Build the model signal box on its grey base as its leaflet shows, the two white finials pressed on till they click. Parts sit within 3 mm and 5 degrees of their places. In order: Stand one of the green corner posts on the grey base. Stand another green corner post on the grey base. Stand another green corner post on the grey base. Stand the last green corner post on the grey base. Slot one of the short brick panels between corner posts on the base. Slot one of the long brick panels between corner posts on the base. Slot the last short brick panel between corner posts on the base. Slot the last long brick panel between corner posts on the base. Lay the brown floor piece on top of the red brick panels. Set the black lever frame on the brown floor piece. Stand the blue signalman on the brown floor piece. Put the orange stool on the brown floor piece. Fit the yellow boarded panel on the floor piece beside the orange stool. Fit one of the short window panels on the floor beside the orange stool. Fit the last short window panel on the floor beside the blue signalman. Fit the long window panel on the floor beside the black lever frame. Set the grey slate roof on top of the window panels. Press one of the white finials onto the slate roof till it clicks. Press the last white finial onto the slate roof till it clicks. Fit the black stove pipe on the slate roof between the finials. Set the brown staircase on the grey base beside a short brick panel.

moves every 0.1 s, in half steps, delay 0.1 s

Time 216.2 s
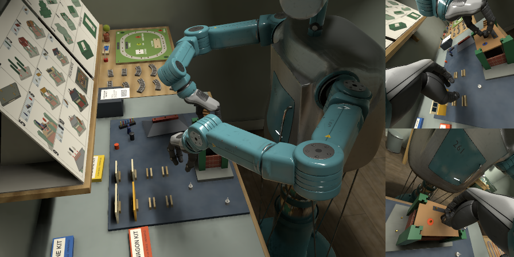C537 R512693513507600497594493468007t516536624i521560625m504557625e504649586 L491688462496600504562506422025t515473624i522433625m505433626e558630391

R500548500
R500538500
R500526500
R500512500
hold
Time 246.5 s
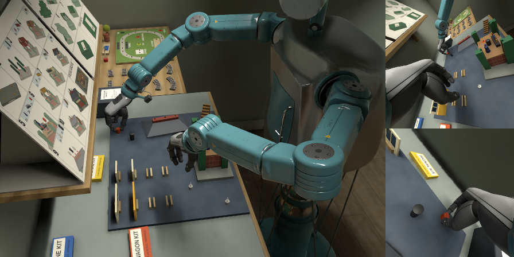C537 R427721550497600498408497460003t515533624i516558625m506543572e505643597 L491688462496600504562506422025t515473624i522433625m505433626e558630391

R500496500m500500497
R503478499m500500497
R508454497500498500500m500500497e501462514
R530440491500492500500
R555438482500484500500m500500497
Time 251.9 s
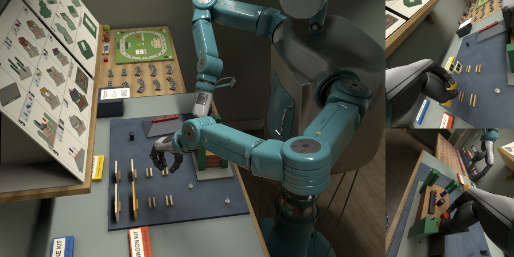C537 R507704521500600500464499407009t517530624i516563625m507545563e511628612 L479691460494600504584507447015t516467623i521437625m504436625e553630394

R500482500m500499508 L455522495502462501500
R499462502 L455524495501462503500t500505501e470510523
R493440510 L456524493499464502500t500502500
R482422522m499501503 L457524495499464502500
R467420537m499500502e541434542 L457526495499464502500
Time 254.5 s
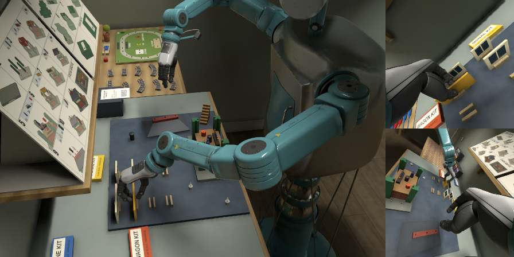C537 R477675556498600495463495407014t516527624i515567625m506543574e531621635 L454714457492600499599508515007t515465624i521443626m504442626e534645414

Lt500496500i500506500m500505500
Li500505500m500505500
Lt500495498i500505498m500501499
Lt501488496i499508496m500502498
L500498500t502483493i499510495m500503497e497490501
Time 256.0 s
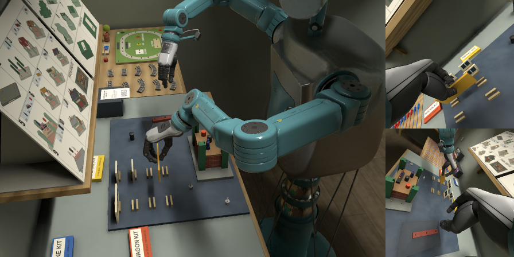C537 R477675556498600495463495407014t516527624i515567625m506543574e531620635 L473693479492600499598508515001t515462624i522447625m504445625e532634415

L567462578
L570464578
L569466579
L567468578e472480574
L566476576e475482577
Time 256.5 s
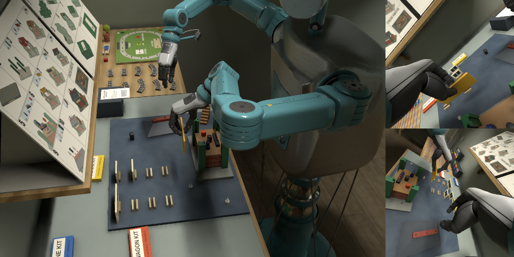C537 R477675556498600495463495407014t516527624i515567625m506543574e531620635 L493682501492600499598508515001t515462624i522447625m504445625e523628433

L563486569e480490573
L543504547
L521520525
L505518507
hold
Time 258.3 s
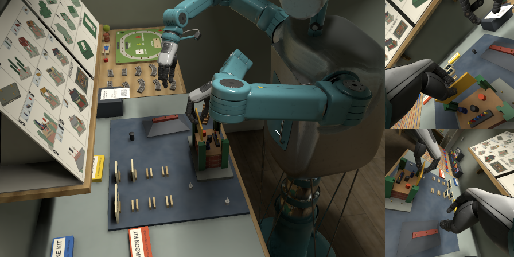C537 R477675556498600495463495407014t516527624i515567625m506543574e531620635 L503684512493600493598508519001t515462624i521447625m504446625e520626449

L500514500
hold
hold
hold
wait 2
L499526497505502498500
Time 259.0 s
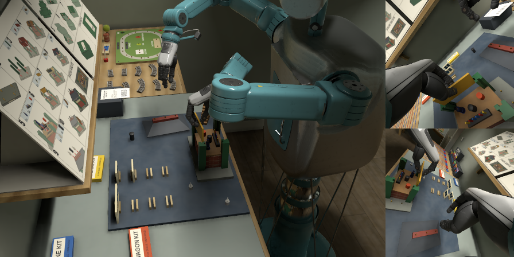C537 R477675556498600495463495407014t516527624i515567625m506543574e531620635 L503687512493600493598508519001t515462624i520447625m504446625e520626449

L499550497508504497500
L502554496
L501540498
L501530498t500486495m501503499
L500518500501500498500
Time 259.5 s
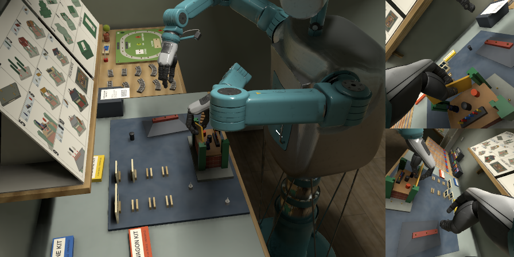C537 R477675556498600495463495407014t516527624i515567625m506543574e531620635 L503695512494600497598507517000t516462624i520447625m504446625e520632448

hold
hold
hold
L501496498
L501482498e501482503
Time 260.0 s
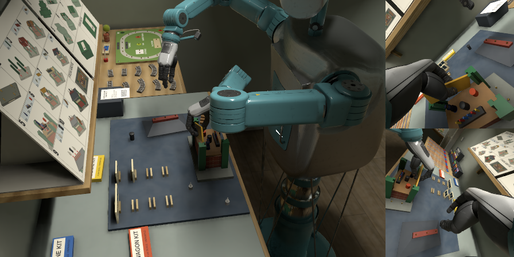C537 R477675556498600495463495407014t516527624i515567625m506543574e531620635 L503696512495600497598506517001t516462624i520447625m505446625e520633447

L498472499
L500466500
L500464500
L500466500
L500468500
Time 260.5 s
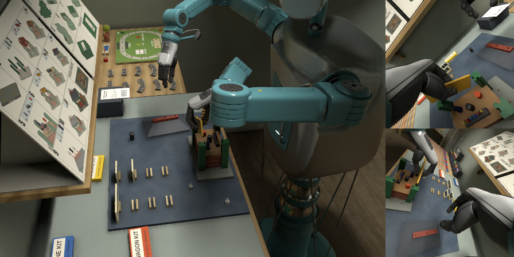C537 R477675556498600495463495407014t516527624i515567625m506543574e531620635 L503689512494600497598506517001t516462624i520447625m505446625e520628447

L500472500
L500482500
hold
hold
hold
hold
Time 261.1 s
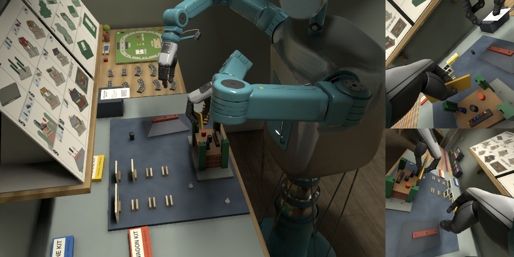C537 R477675556498600495463495407014t516527624i515567625m506543574e531620635 L503684512495600497598506517001t516462624i520447625m505446625e520625446

L500502500504500502500
L500502500510500503500
L501504498514500503500
L501504498515500501500
L500504500514500503500t499486495i500510496m500505497
L500504500514498503500
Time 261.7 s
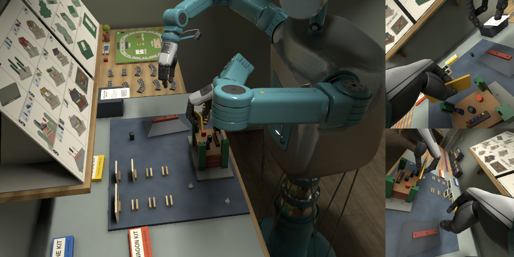C537 R477675556498600495463495407014t516527624i515567625m506543574e531620635 L503685512493600506598506518001t516462624i520447625m505446625e521627442

L501504498514498503500
L501504498516500504500e506508476
L500504500516500504500
L500504500515500501500
L500504500514500503500
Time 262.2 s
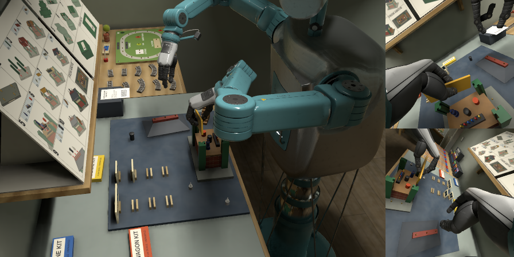C537 R477675556498600495463495407014t516527624i515567625m506543574e531620635 L503686512489598519598507519001t515462624i520447625m505446625e522630436

L499504497516500504500
L501504498514500503500
L501504498514500503500
L500506500514500503500
L500506500514500503500
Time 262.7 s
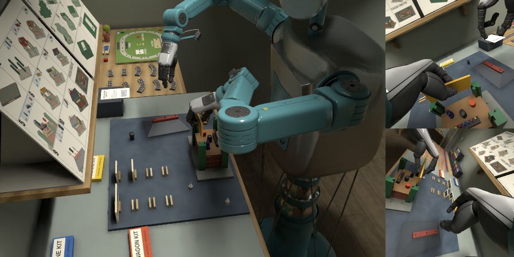C537 R477675556498600495463495407014t516527624i515567625m506543574e531620635 L503687513487593534598507520001t515462624i520447625m505446625e524636429

L501504498514500503500
L501502498512500502500
L498502499
hold
hold
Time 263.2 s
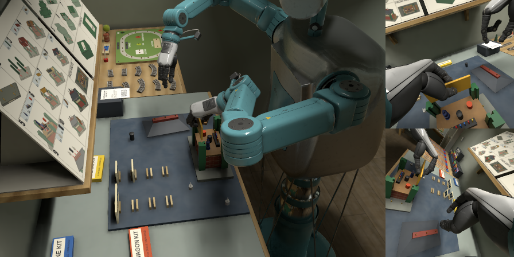C537 R477675556498600495463495407014t516527624i515567625m506543574e531620635 L502688513485589542598506521001t515462624i520447625m505446625e526639426

hold
hold
L500500500503500499500
L500504500504500500500e503502495
L500508500504500500500e503504495
L500512500e501506498
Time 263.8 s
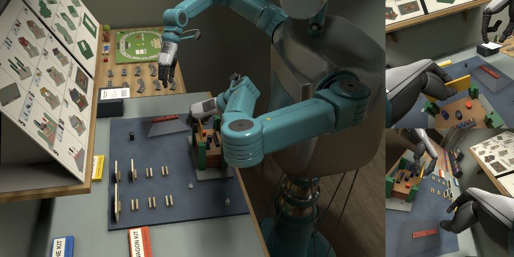C537 R477675556498600495463495407014t516527624i515567625m506543574e531620635 L502688513485589544598506521001t515462624i520447625m505446625e526639425

L500514500
L500514500
L500508500
hold
hold
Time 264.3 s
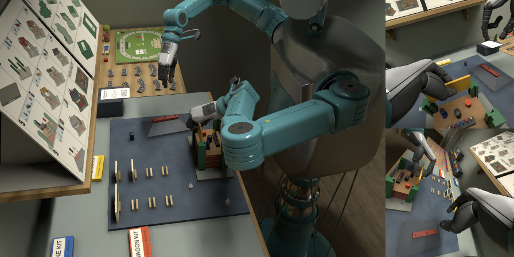C537 R477675556498600495463495407014t516527624i515567625m506543574e531620635 L502691513485588545598506521001t515462624i520447625m505446625e526641425

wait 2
L500514500
L500530500
L500540500
L500542500e503522504
L500534500
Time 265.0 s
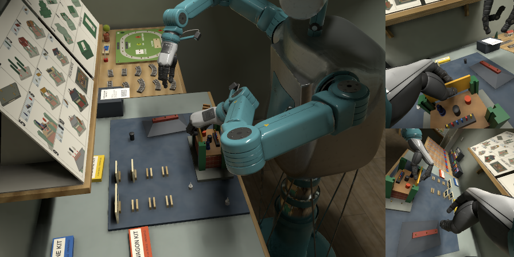C537 R477675556498600495463495407014t516527624i515567625m506543574e531620635 L502698513485588545598506521001t515462624i520447625m505446625e527646425

L501524498
L501512498
L500504500
hold
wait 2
L500500500t500493498i500505498m500502499
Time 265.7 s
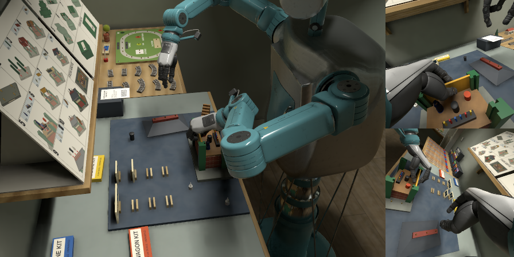C537 R477675556498600495463495407014t516527624i515567625m506543574e531620635 L502701513485588545598506521001t515462624i520447625m505446625e527648425

Lt499500500i500501500m500501500
Lt500501500i500499500m500499500
L500500500t500501500i500498500m500498500
Lt500502500i500498500m500497500
L500496500t500502500i500497500m500497500
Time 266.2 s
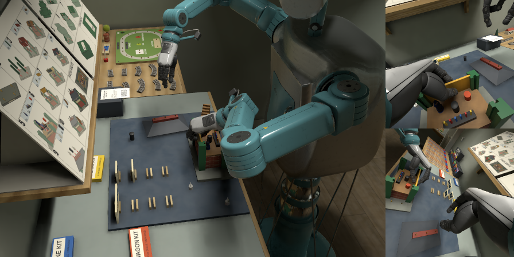C537 R477675556498600495463495407014t516527624i515567625m506543574e531620635 L502701513485588545598506521005t515464624i520445625m505444625e527648425

L500482500t500505500i500493500m500495500
L500462500t500503500
L500442500m499496500e495460497
L496434500t500501500i501498500e495448497
L477444492496500500500e499454493
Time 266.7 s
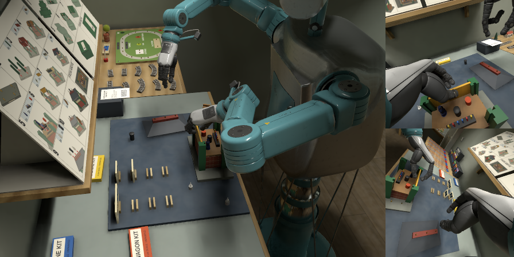C537 R477675556498600495463495407014t516527624i515567625m506543574e531620635 L502690513485588545598506521015t515468624i520438625m504438625e526640425

L456464486489500499500t500503500i501498500m500497500e501464494
L427486475486500497500e503470495
L408502469481502497500i500498500e502474496
L399512465480502496500e498482504
L399518465480502496500e494488511
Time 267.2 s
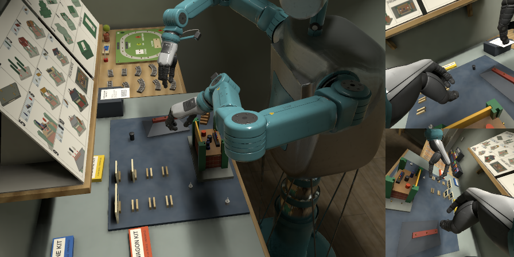C537 R477675556498600495463495407014t516527624i515567625m506543574e531620635 L486687507488593534598506520020t515471624i521436625m504435625e527634424

L399520465479502498500e491494522
L399524465479502498500e487498529
L401528466480502499500e483506536
L401530466480502499500e482512543
L401532466479500498500e484514552
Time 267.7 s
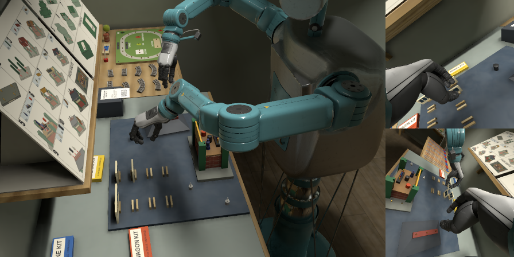C537 R477675556498600495463495407014t516527624i515567625m506543574e531620635 L456694496492599514598506516021t515471624i521435625m504435625e523633432

R500500500 L404538467480500499500e482520563
L414544470482502500500
L429548476484502501500
L457548487488500501500
L484542496
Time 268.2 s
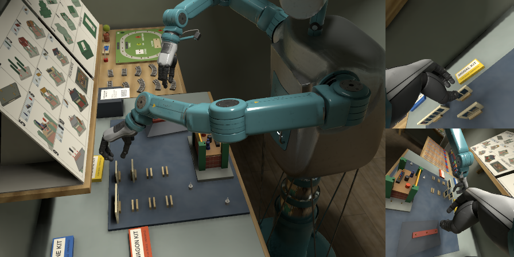C537 R477675556498600495463495407014t516527624i515567625m506543574e531620635 L437704489493600500599506515021t515471624i521435625m504435625e520639446

L498526499499500502500
hold
hold
hold
hold
L502524501
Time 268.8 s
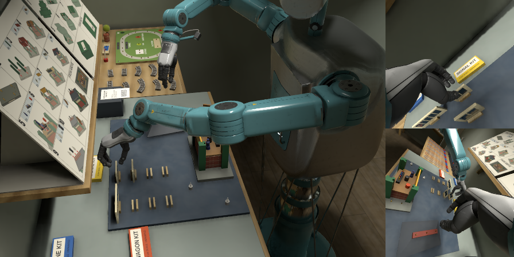C537 R477675556498600495463495407014t516527624i515567625m506543574e531620635 L436708488493600499599507515021t515471624i521435625m504435625e520643449

L502542501t500498500i500502500m500502500
L502536501t500495500i500505500m500505500
L500516500
L500506500t500496500i500505500m500505500
Lt500497500i500505500m500505500
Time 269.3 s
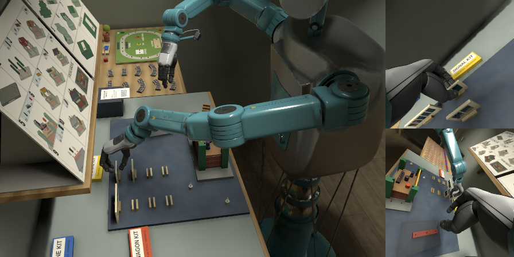C537 R477675556498600495463495407014t516527624i515567625m506543574e531620635 L436714488493600499599507515013t515467624i521439625m504439625e520646450

Lt500497500i500505500m500505500
Lt500497500i500505500m500505500
Lt500496500i500505500m500505500
Lt500498500i500505500m500505500
Lt500497499i500503499m500501499
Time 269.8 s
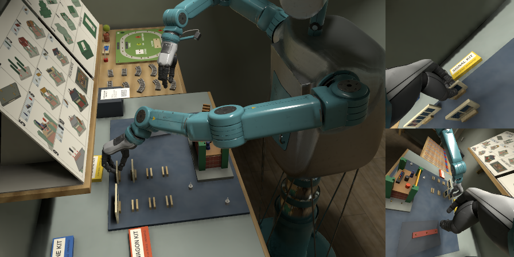C537 R477675556498600495463495407014t516527624i515567625m506543574e531620635 L436715488493600499599507515004t515464624i521445626m504445626e520647450

L500496500t501490497i499505497m500502498
L500476500t502484494i499508495m500503497
L504452502500502500500e497464485
L523432512500512500500t502485495i499510497m501505498
L542424522501524498500i499511496m501506498
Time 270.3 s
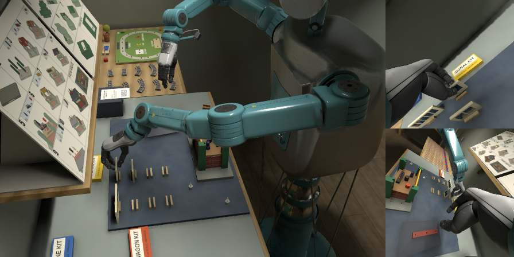C537 R477675556498600495463495407014t516527624i515567625m506543574e531620635 L436710489493600499599507514001t515462624i521446625m504446625e520643449

L557432530501534498500t501486495
L562446533500538500500
L565458536500540500500e512464456
L565464536501540498500
L565468536501540498500
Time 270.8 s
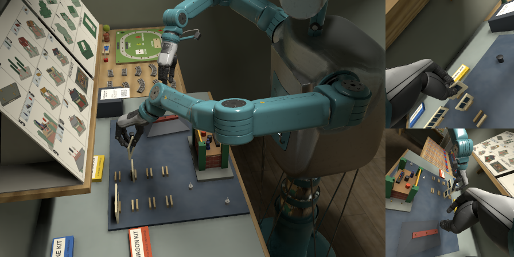C537 R477675556498600495463495407014t516527624i515567625m506543574e531620635 L452693497492600501598508482001t515462624i521447625m505446625e523630433

L565468536500540500500
L565472535500540500500
L565476536501538498500e509480482
L565478536501538498500e508476489
L565478536500540500500e507480490
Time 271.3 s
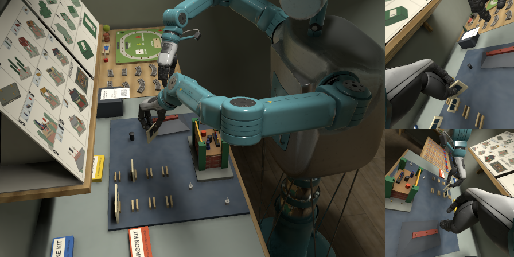C537 R477675556498600495463495407014t516527624i515567625m506543574e531620635 L468686506493600504587508451001t515462624i521447625m505446625e525626428

L564480534500540500500
L564482534501538498500
L563484535501538498500
L563486535500538500500
L563488535500540500500
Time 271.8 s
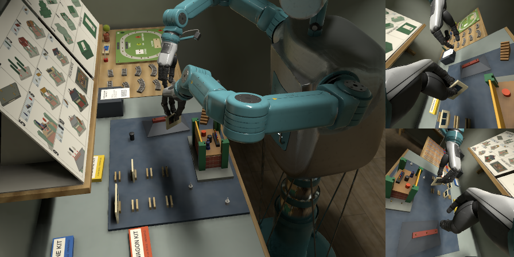C537 R477675556498600495463495407014t516527624i515567625m506543574e531620635 L485681515495600506564508424001t515462624i521447625m505446625e527623426

L565490536501540498500
L565492536501538498500e495494513
L563496535500538500500
L562502533500538500500
L556508532501534498500
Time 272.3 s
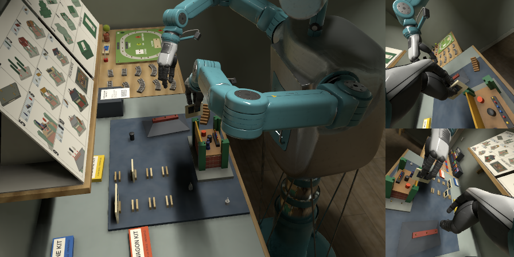C537 R477675556498600495463495407014t516527624i515567625m506543574e531620635 L503679525497600507530508405001t515462624i521447625m505446625e525622429

L538522522501524498500
L519532510500512500500
L507522504500504500500
L502508501
hold
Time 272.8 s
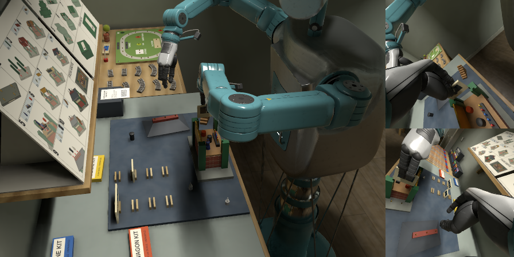C537 R477675556498600495463495407014t516527624i515567625m506543574e531620635 L511683529499600508515508402001t515462624i521447625m505446625e524626431

hold
L502500496498498504500
L502502496497498505500t502485495i499509497m500506497
L502508496
L501512498
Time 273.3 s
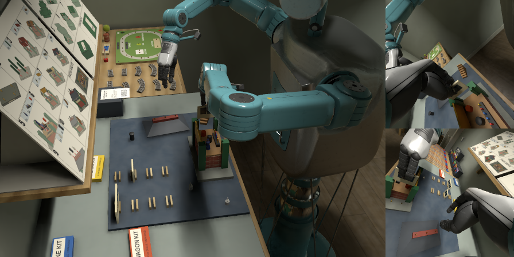C537 R477675556498600495463495407014t516527624i515567625m506543574e531620635 L511684529496600507516507402001t515462624i521446626m504446625e524626431

L498514499
L500512500
L500510500
hold
Li499511496m500505498
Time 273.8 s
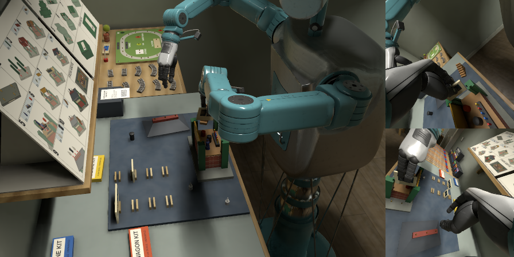C537 R477675556498600495463495407014t516527624i515567625m506543574e531620635 L511686529496600507516507402000t516462624i521446626m504447625e524627431

hold
hold
L498490499
L498480499e503482499
L500482500501500498500
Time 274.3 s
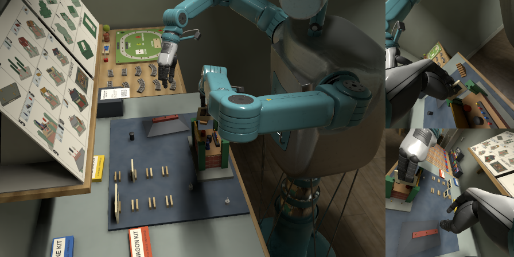C537 R477675556498600495463495407014t516527624i515567625m506543574e531620635 L511685529496600507516507402001t516462624i522447626m504446625e524625431

L499488502501502494500
L497496501503502490500
L497500501503502490500
L498502499501502489500
L497502501502504488500
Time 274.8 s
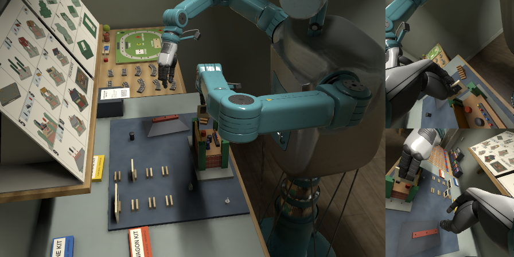C537 R477675556498600495463495407014t516527624i515567625m506543574e531620635 L511683529504600508515508401001t516462624i522447626m504446625e524627431

L499502502502504488500
L497500501501502489500
L497502501501502489500
L497502501501502489500
L497502501503502490500
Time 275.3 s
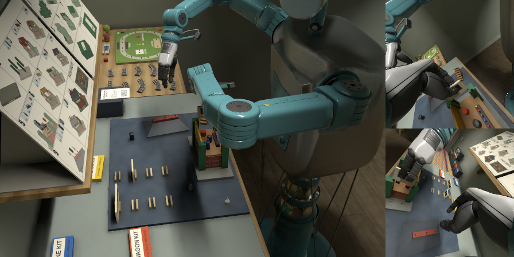C537 R477675556498600495463495407014t516527624i515567625m506543574e531620635 L510684529514599509513507401001t516462624i522447626m504446625e523631432

L498502499502502492500
hold
hold
hold
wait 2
L502500501500500504500
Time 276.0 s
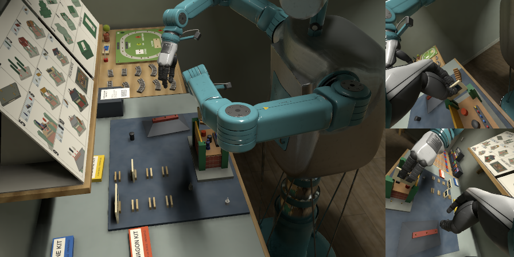C537 R477675556498600495463495407014t516527624i515567625m506543574e531620635 L510684529518598510513508401001t516462624i522447626m504446625e523634432

L502498501498498508500
L502498501498496508500
L502500501500496509500
L503500499500498509500t500486495i498511495e502482496
L503500499499498506500
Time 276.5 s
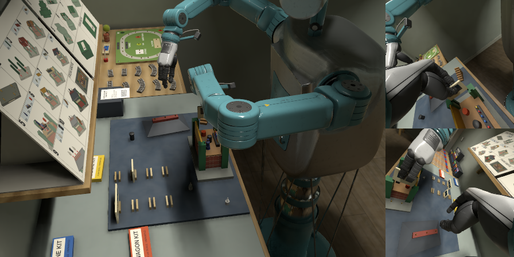C537 R477675556498600495463495407014t516527624i515567625m506543574e531620635 L511684529511599510514508401001t515462624i522447626m504446625e524630431

hold
L500500500499500502500
hold
hold
hold
L500506500
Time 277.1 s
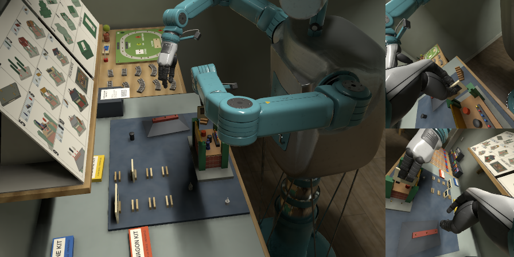C537 R477675556498600495463495407014t516527624i515567625m506543574e531620635 L511684529509599509515508401001t515462624i521447626m504446625e524629431

L500512500
L500514500
L500514500
L500510500
hold
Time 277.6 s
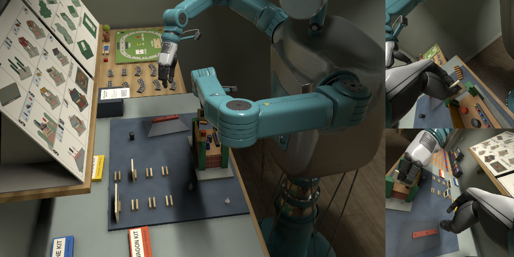C537 R477675556498600495463495407014t516527624i515567625m506543574e531620635 L511687529509599509515508401001t515462624i521447626m504446625e523631431

hold
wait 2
L500526500501498503500
L500550500
L501552498499498502500e498520504
L500540500e498512508
